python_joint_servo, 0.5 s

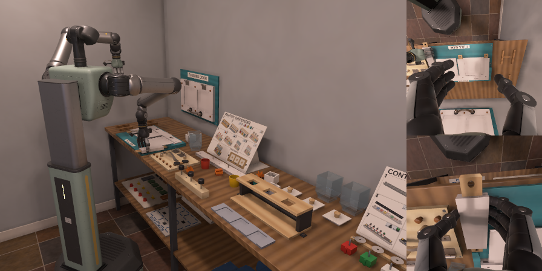R joints 85 27 -119 113 -65 -17 116, 403 -133 861, 2 -4 -100, 53 84 -2, 49, tips 0 -35 144, 23 31 146, 0 32 146, -23 32 147. L joints 140 18 -133 83 -75 50 13, 578 191 1278, -1 0 -100, 63 77 -1, 76, tips 0 48 145, 23 -46 147, 0 -46 146, -23 -46 147. Torso joints 828. Base. Camera -1225 -1312 1619, 86 40 -32, 42 -91 0
right.servo_j([1.491, 0.479, -2.071, 1.976, -1.134, -0.297, 2.025])
right.gripper.move(0.049)
right.move_thumb(0.000, -0.035, 0.144)
right.move_index(0.023, 0.031, 0.146)
right.move_middle(0.000, 0.032, 0.146)
right.move_ring(-0.023, 0.032, 0.147)
left.servo_j([2.446, 0.319, -2.328, 1.440, -1.317, 0.868, 0.220])
left.gripper.move(0.076)
left.move_thumb(0.000, 0.048, 0.145)
left.move_index(0.023, -0.046, 0.147)
left.move_middle(0.000, -0.046, 0.146)
left.move_ring(-0.023, -0.046, 0.147)
torso.move(0.828)
base.move(0.000, 0.000, 0.000)

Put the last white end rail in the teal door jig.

right.servo_j([1.468, 0.439, -2.064, 1.923, -1.128, -0.298, 2.017])
right.gripper.move(0.034)
right.move_thumb(0.000, -0.008, 0.136)
right.move_index(0.023, 0.017, 0.143)
right.move_middle(0.000, 0.017, 0.143)
right.move_ring(-0.023, 0.016, 0.143)
left.move_thumb(0.000, 0.048, 0.144)
